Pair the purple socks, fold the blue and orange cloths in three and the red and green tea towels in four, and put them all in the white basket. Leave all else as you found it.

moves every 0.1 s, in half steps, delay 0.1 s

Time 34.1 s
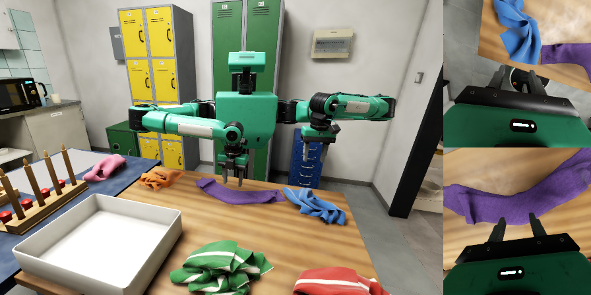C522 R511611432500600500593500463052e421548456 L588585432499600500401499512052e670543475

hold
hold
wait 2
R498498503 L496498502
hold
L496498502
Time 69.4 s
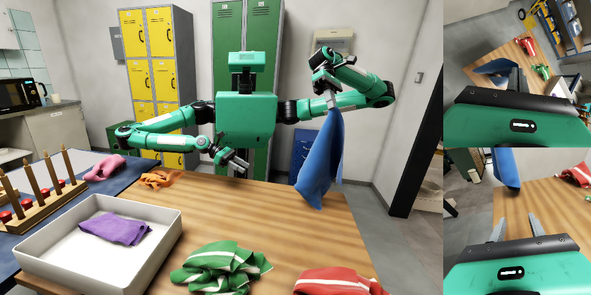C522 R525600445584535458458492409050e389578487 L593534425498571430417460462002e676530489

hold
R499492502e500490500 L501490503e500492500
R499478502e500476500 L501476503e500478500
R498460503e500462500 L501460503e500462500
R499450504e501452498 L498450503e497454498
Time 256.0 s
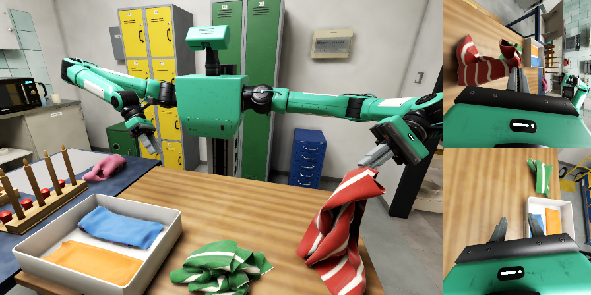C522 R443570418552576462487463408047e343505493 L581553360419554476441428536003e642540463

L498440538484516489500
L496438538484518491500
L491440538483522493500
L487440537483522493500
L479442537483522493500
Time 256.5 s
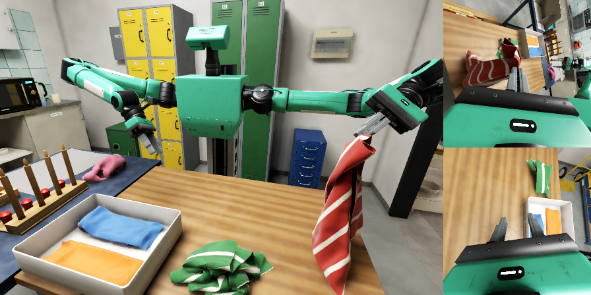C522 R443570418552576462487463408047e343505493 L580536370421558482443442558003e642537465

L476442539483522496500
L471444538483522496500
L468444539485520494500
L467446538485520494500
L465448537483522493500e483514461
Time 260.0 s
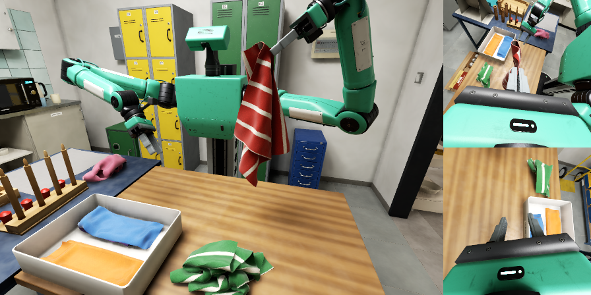C522 R443570418552576462487463408047e343505494 L533491405424564506508500600003e612538423

hold
hold
hold
hold
hold
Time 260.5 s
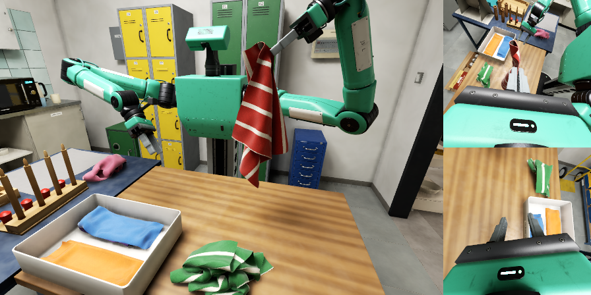C522 R443570418552576462487463408047e343505494 L533491405424564506508500600003e612538423

hold
hold
hold
hold
hold
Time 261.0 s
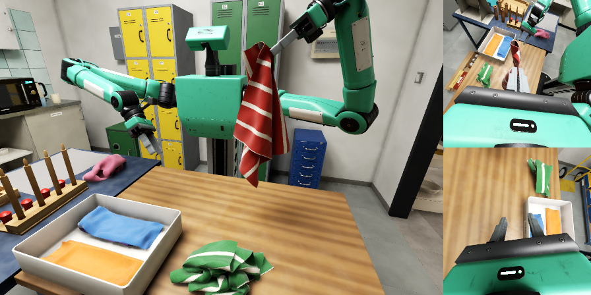C522 R443570418552576462487463408047e343505494 L533491405424564506508500600003e612538423

hold
hold
hold
hold
hold
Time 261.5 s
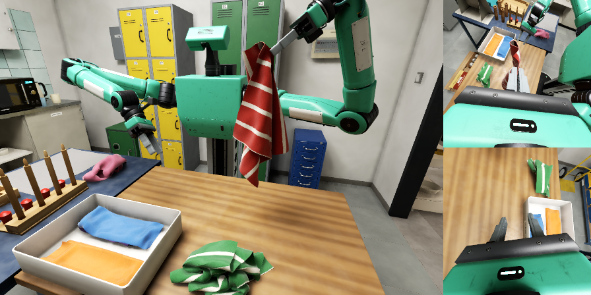C522 R443570418552576462487463408047e343505494 L533491405424564506508500600003e612538423

hold
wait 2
R505492506499502497500
R513482509501504496500
R521472515501504491500
R529466518501506488500
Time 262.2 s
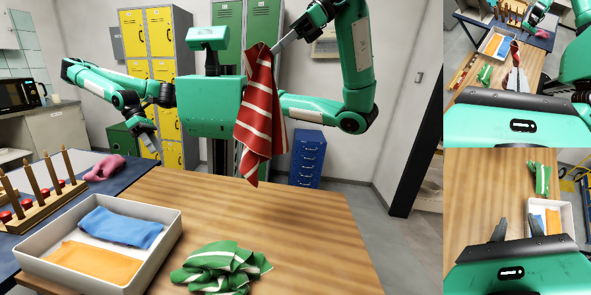C522 R444568419553576461485463408047e343505494 L533491405424564506508500600003e612538423

R535460519502508487500e508480498
R540458520501508484500e508478498
R544456518502510482500e507480497
R544458518504510481500e512482494
R545458516502510480500
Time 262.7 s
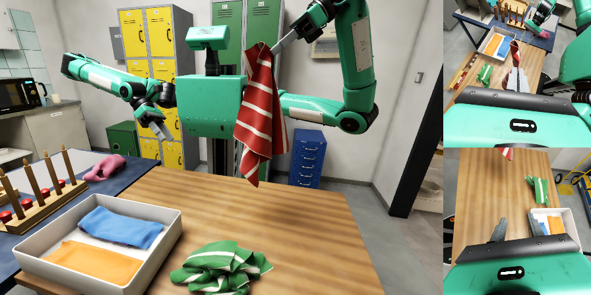C522 R454558423559569459474468409047e344500494 L533491405424564506508500600003e612538423

R546458515502510480500
R550460512502510480500
R551462511503512478500
R552466509503512475500
R555468509503512475500
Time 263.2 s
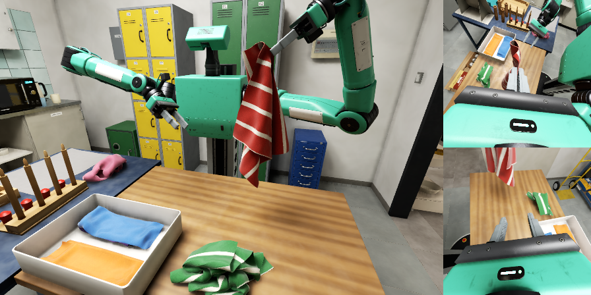C522 R468547426568557453458478412047e350494490 L533491405424564506508500600003e612538423

R554474506504514473500
R555476501504516473500
R556480500503516471500
R558482501502514472500e526576428
R557488498503512475500e533564431
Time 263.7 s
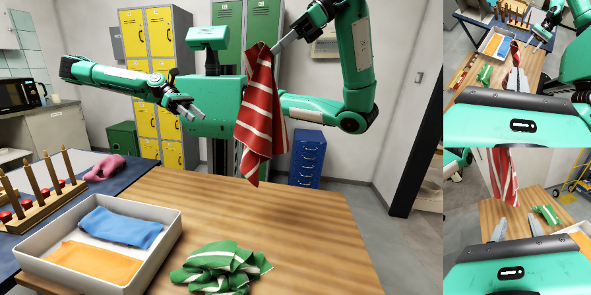C522 R482541426572543446444491417047e352506477 L533491405424564506508500600003e612538423

R557494495501510481500
R552504485501506488500
R547512474
R542516468e543518459
R535520466
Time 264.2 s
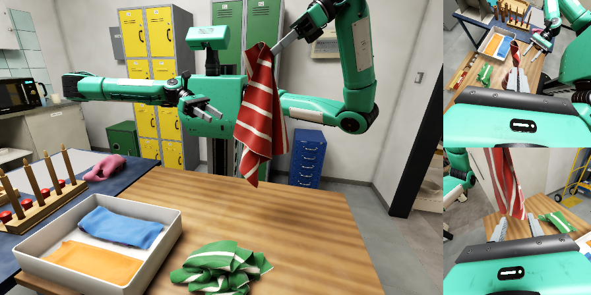C522 R496541422574534442438500422047e364519460 L533491405424564506508500600003e613538423

R530518470
R524516475
R517512483
R511508488
R505504496
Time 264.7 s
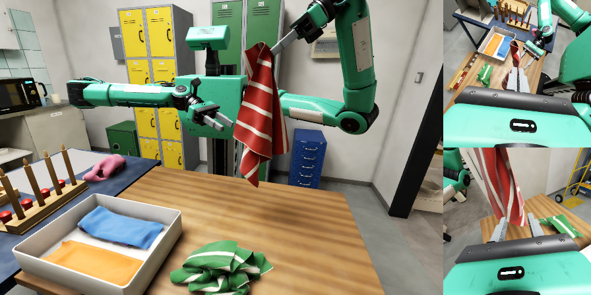C522 R504546414574534442438500422047e372523453 L533491405424564506508500600003e612538423

hold
hold
hold
hold
R501500498
R506502495
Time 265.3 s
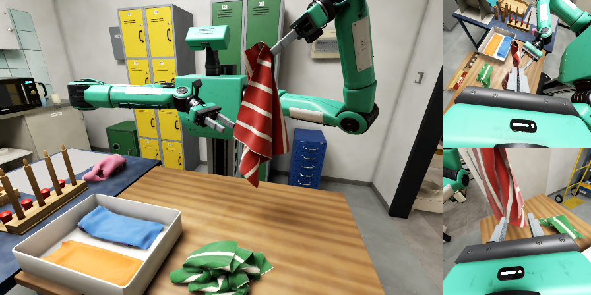C522 R505547413574534442438500422047e373524452 L533491405424564506508500600003e612538423

R513502492e516494491
R518504488e521496488
R522506486
R523506484
R520506485
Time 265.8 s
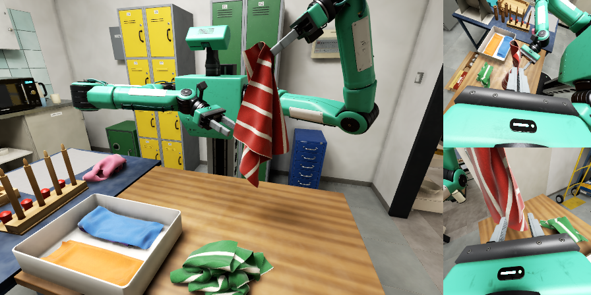C522 R511549409574534442438500422047e378525449 L533491405424564506508500600003e612538423

R516502487
R510502492
R508500496
R503500499
hold
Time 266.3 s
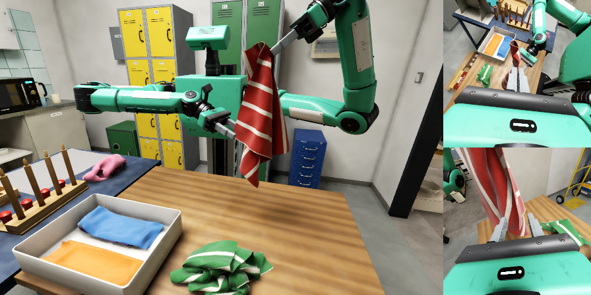C522 R514549406574534442438500422047e381526447 L533491405424564506508500600003e612538423

hold
hold
R499498502500500500460
R499498502500500500460
R499498504500500500460
R499498504500500500477
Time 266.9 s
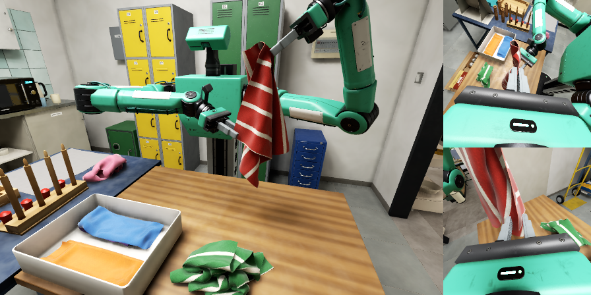C522 R514550406574534442438500422012e381527447 L533491405424564506508500600003e612538423

hold
hold
hold
hold
hold
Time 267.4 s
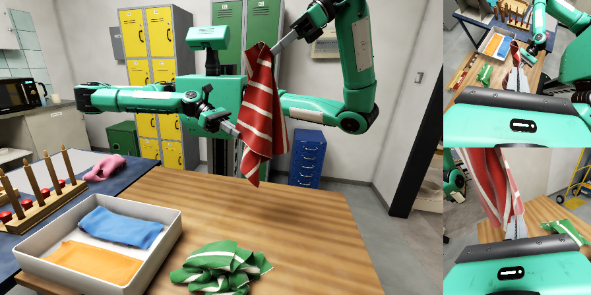C522 R514550406574534442438500422002e381526447 L533491405424564506508500600003e612538423

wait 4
R498498503
R492498504499500502500
R487498508
R479496512499500504500e485478511
R473496515500500507500e480472515
R467496516500500507500e479468520
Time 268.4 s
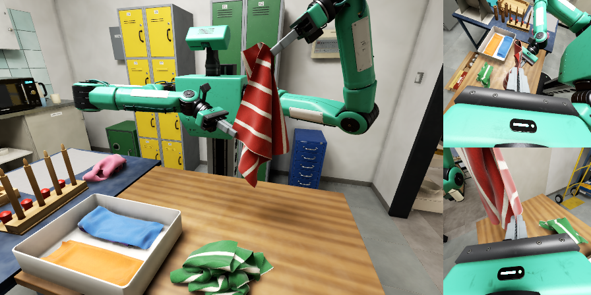C522 R510549408573536442438498422002e378523449 L533491405424564506508500600003e612538423

R465498515500502507500
R464496514499502509500
R462494513499500509500
R462496513500500510500
R462496510499500512500e476460527
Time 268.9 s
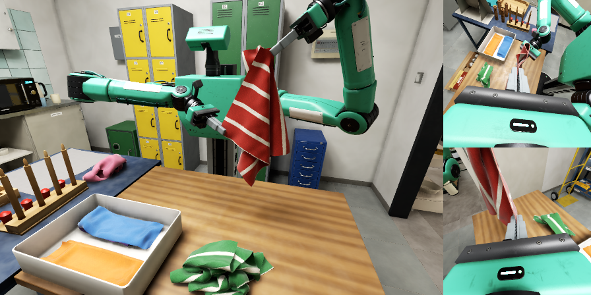C522 R502549411570540441438493422002e372517454 L533491405424564506508500600003e612538423

R463496508499500512500e479460527
R460496509499502512500e481464528
R460500509499502512500e480464530
R460498509499500512500e481466531
R467494506498500511500e485470526
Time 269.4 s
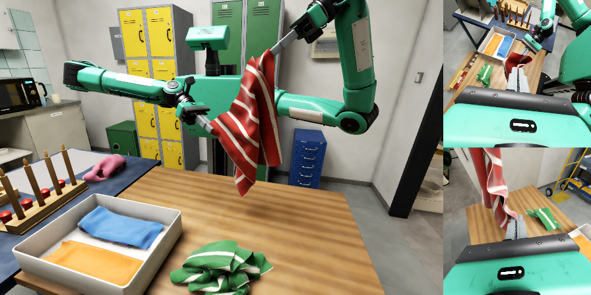C522 R492548412565546440438486423002e366508461 L533491405424564506508500600002e612538423

R472494505499500509500
R479496505
R483496503499500504500
hold
hold
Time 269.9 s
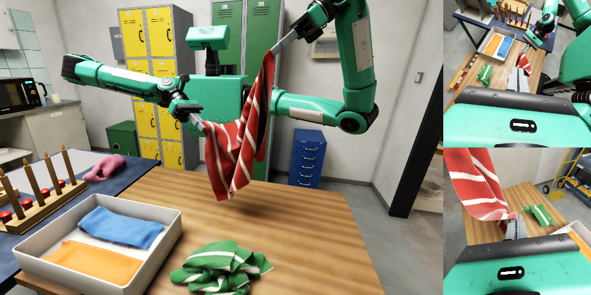C522 R486547413562550440439482423002e363502467 L533491405424564506508500600002e613538423

hold
hold
hold
hold
hold
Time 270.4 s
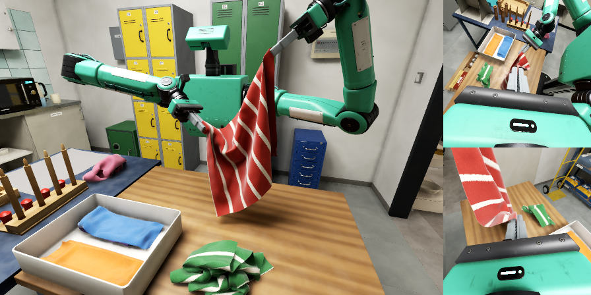C522 R486547413562550440439482423002e363502467 L533491405424564506508500600002e613538423

L498498503
hold
hold
hold
hold
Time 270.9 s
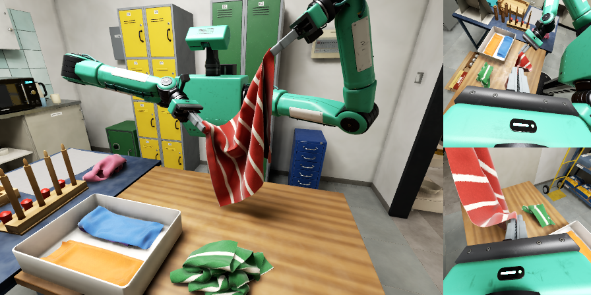C522 R486547413562550440439482423002e363502467 L533491405424564506508500600002e612538423

hold
hold
hold
hold
hold
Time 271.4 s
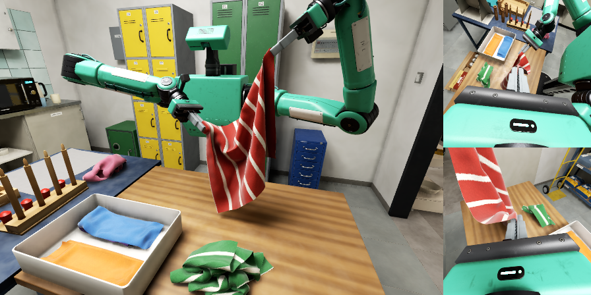C522 R486547413562550440439482423002e363502467 L533491405424564506508500600002e612538423

hold
hold
hold
hold
hold
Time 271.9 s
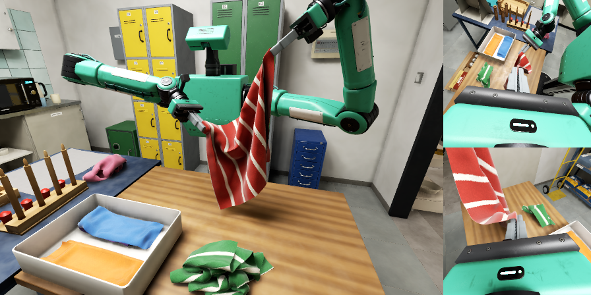C522 R486547413562550440439482423002e363502467 L533491405424564506508500600002e612538423

hold
hold
hold
hold
hold
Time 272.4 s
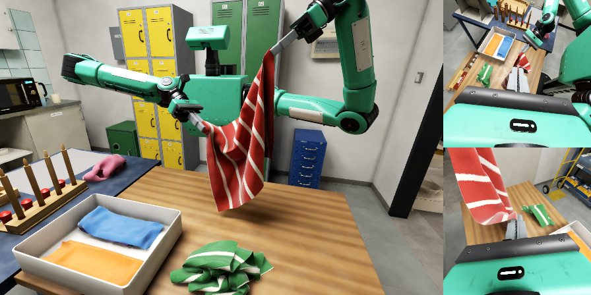C522 R486547413562550440439482423002e363502467 L533491405424564506508500600002e612538423

hold
hold
hold
hold
hold
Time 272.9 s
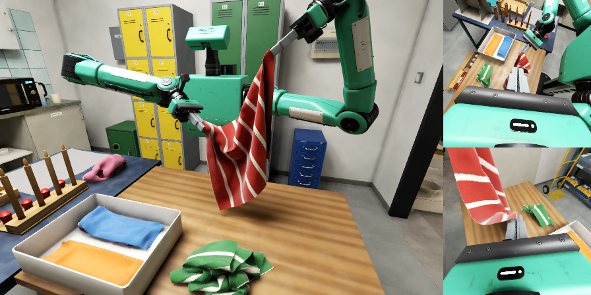C522 R486547413562550440439482423002e363502467 L533491405424564506508500600002e612538423

hold
hold
hold
hold
hold
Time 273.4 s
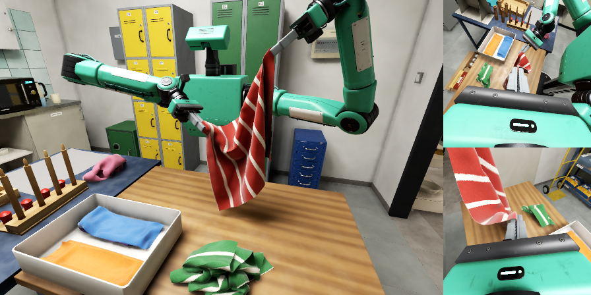C522 R486547413562550440439482423002e363502467 L533491405424564506508500600002e612538423

hold
hold
hold
hold
hold
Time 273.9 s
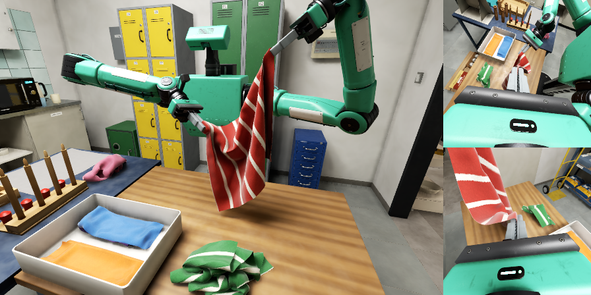C522 R486547413562550440439482423002e363502467 L533491405424564506508500600002e612538423

hold
hold
R496498502
R490496500499500504500 L498504499498500499500
R481494499500500510500 L498514492495500497500
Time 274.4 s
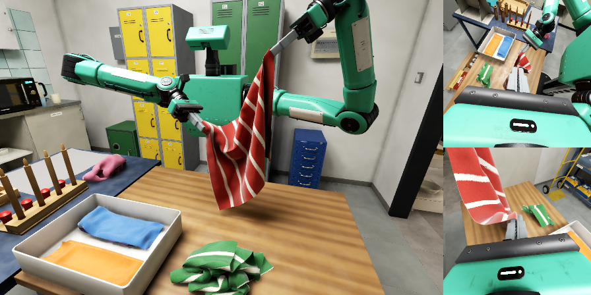C522 R485547413562550440439482422002e363502467 L533491405424564506508501600002e612538423

R472490498501500516500e504478512 L500524486492502494500e514500512
R465488495501502520500e507440532 L500530483490502493500e522496520
R457488495500500524500 L498536479488502492500e517502514
R455484495501500527500 L501540477488502492500e507508507
R452484492502502528500 L500540476488502489500
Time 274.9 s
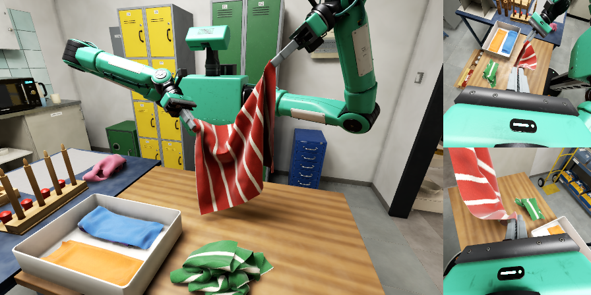C522 R476544411551562440444471422002e364486476 L533501399428569501510509599002e616539426

R452486492502502528500 L498542474487504491500
R456488494502500528500 L497544476487504491500
R457486495502500528500 L499540477487504491500
R458486498506498526500 L499538480487504491500
R458486498512498525500 L498540482487504491500
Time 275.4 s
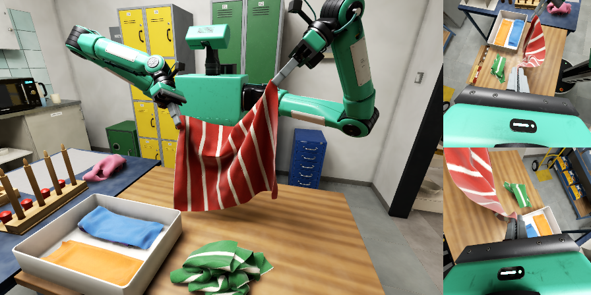C522 R466541408535573442451461422002e366478481 L533511392433574496514518597002e617542428

R460488499512498525500e512488511 L498540482487506491500
R462488498512496525500e514488507 L496542481488506492500e502516504
R462486498512496525500 L495540482488506492500
R463484501512498525500 L494538484487506491500
R463488501512498525500 L494540484487506491500
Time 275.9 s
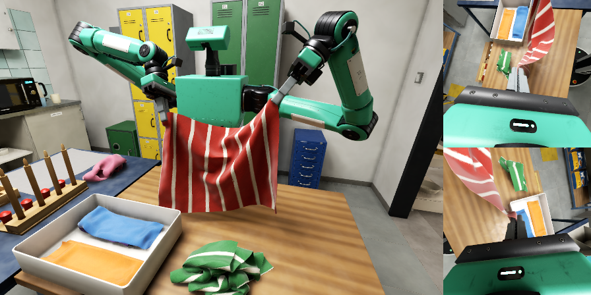C522 R455538407519585451463460416002e368475484 L533522387439579491521528594002e618546429

R464488499512496525500 L494540484488506492500
R468490500510498521500 L495536487490506493500
R474492502508498517500 L495528489491506496500
R482492502505498513500 L495520494492504497500
R486492503505498511500 L497512498495502497500
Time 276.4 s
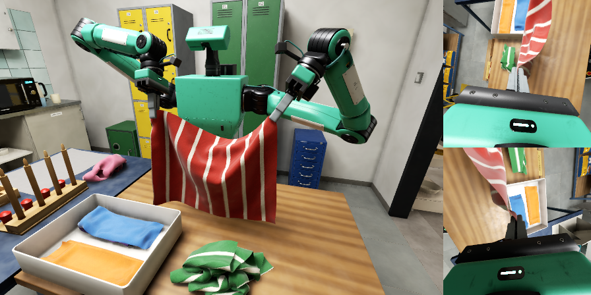C522 R447535407502592460473462412002e372472483 L532533382443581486528535589002e619550430

hold
L499500502498500499500
hold
hold
hold
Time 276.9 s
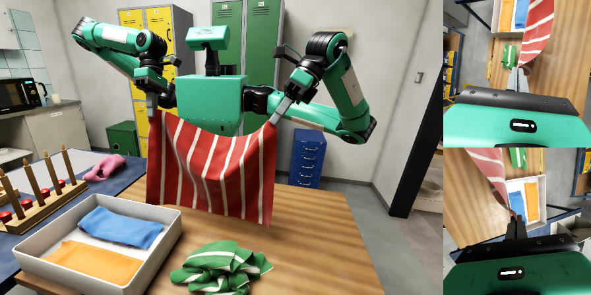C522 R446535407500592461474463411002e373471483 L532534382444581485529536589002e619550430

hold
hold
hold
hold
hold
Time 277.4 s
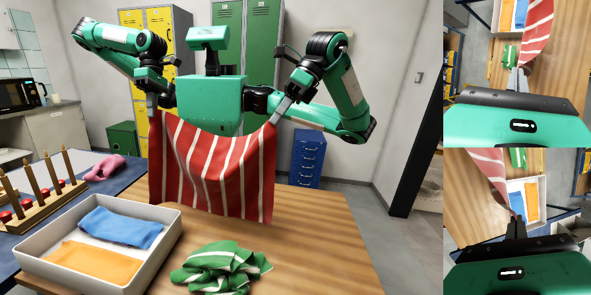C522 R446535407500592461474463411002e373471483 L532534382444581485529536589002e619550430

hold
hold
hold
hold
hold
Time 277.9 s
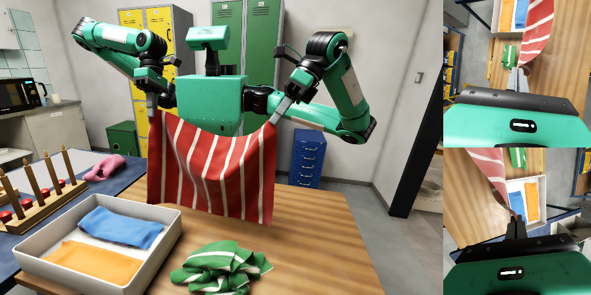C522 R446535407500592461474463411002e373471483 L532534382444581485529536589002e619550430

hold
hold
hold
hold
hold
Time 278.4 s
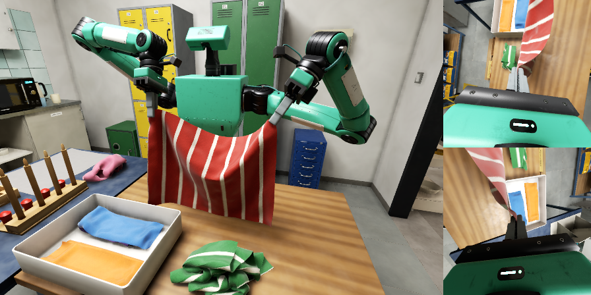C522 R446535407500592461474463411002e373471483 L532534382444581485529536589002e619550430

hold
hold
hold
hold
hold
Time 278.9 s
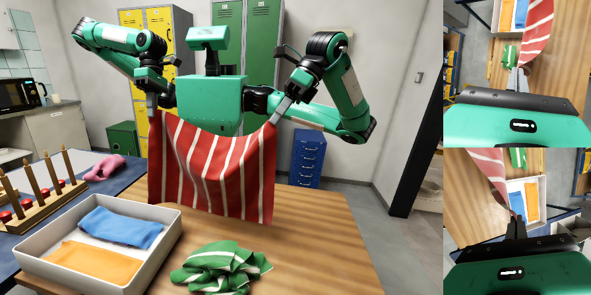C522 R446535407500592461474463411002e373471483 L532534382444581485529536589002e619550430

hold
hold
hold
hold
hold
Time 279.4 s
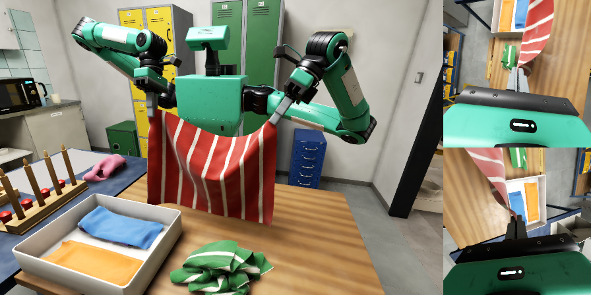C522 R446535407500592461474463411002e373471483 L532534382444581485529536589002e619550430

hold
hold
hold
hold
hold
hold
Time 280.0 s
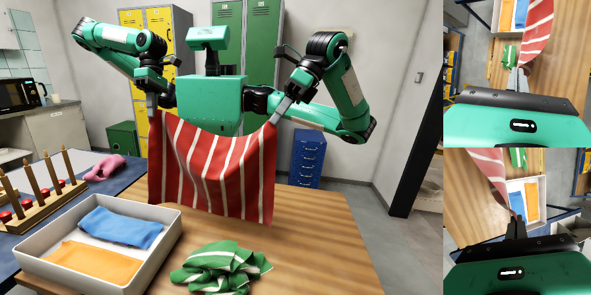C522 R446535407500592461474463411002e373471483 L532534382444581485529536589002e619550430

hold
R495498504 L503496502
R494496505502500501500 L509496501501500498500
R491494506504500501500 L516494499
R490494508504500501500 L521494498501500498500
R487494508504502501500 L525494495501498496500
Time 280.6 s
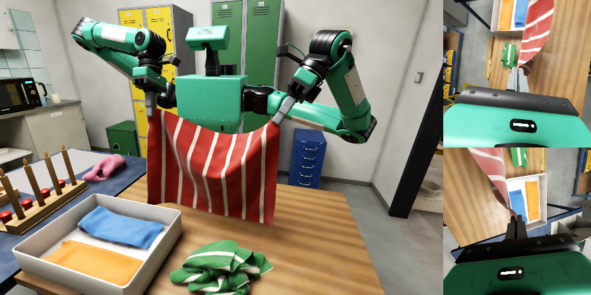C522 R445534407499593464474465410002e372471484 L535533381444582486529535589002e620549431

R485492507506502502500 L525494495
R485492507507500500500 L524492497502500497500
R490496508 L520494499502500497500
R491496506502500501500 L513494499
R494496505502500501500 L510496500
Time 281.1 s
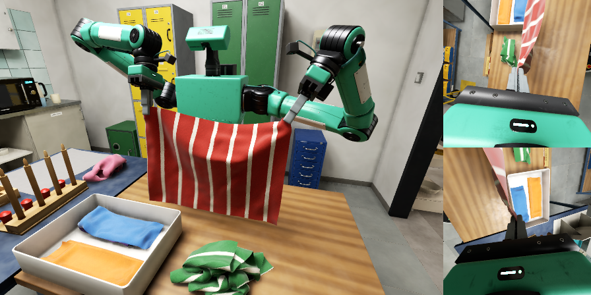C522 R442533408499595467473468409002e371472484 L541532380447584487530533590002e621548432

L506496502
hold
hold
hold
hold
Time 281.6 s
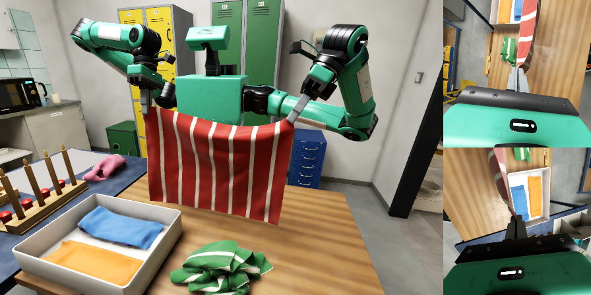C522 R442533408498595468473469409002e371472484 L542532379447584487530533590002e622548433

hold
hold
hold
hold
hold
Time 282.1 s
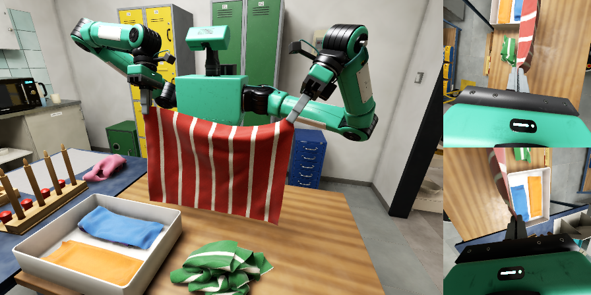C522 R442533408498595468473469409002e371472484 L542532379447584487530533590002e622548433

hold
hold
hold
hold
hold
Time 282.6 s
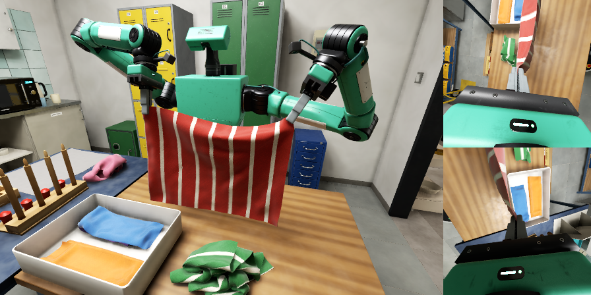C522 R442533408498595468473469409002e371472484 L542532379447584487530533590002e622548433

hold
hold
hold
hold
hold
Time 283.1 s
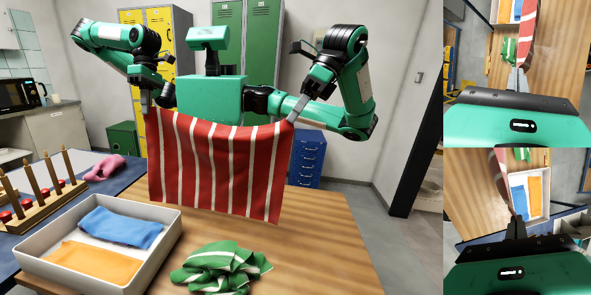C522 R442533408498595468473469409002e371472484 L542532379447584487530533590002e622548433

hold
hold
R498508503503500499500e502500497 L499508504501500498500
R497518505 L502518504
R495530507504500498500 L504530505504500498500
R496540512504500498500 L504538508506500499500
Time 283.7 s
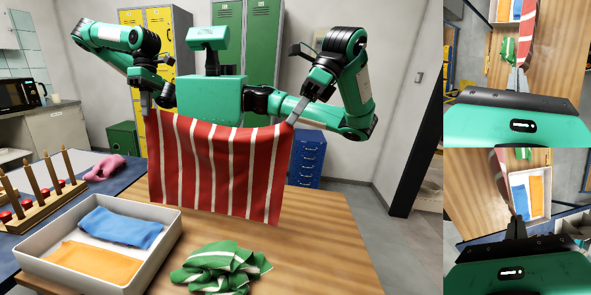C522 R442535409498595469473470408002e371472484 L542534379447584487530532590002e623549434

R499546519506500499500 L505546513506500499500
R503548524 L507548522
R507548529503500499500 L508546530501500498500
R508546535503500499500e497508493 L508544535504500498500
R508542537504500498500e499506494 L508542537506500499500
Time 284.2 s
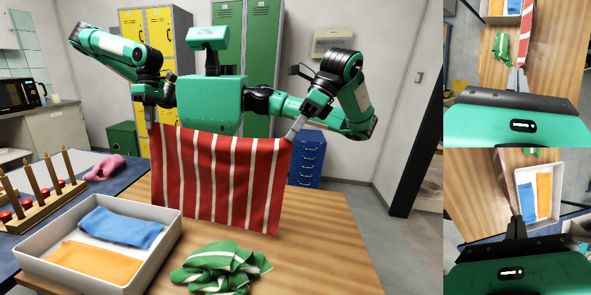C522 R442547413499596473473473408002e369475482 L544546383448585491530528591002e629551442

R507542539507500497500e497508493 L510542538506500499500
R510542541507500497500 L512540540507500497500
R512540542507500497500 L510538541507500497500
R511538544507500497500 L511538544507500497500
R511536544507500497500 L513536545507500497500
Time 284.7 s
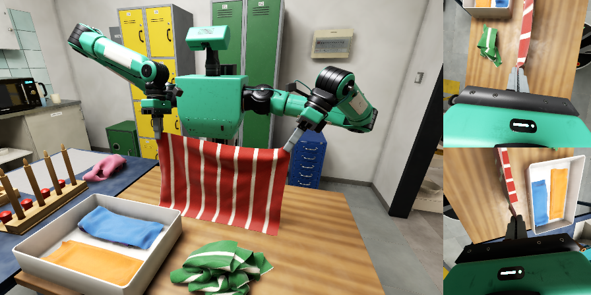C522 R446560424501598478472479406002e369478480 L547559394450586496530522593002e638545457

R510536546507498497500 L513534545507500497500
R510536546507498497500 L511534544506500499500
R511536544507500497500e505504489 L511536544506500499500
R511536544508500498500 L513536545507500497500
R513536545509500497500 L514536546509500497500
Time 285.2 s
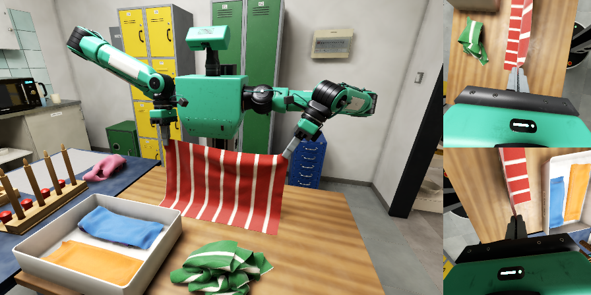C522 R449570435503599484472485405002e369479478 L550569406451587501530516594002e644531471

R511536547509500497500 L513536545509500497500
R511536547512500496500 L513534545511500495500
R511536547512500496500 L511534547512502496500
R513536545512500496500 L513534545512500496500
R511536547512500496500e508514481 L513536548512500496500
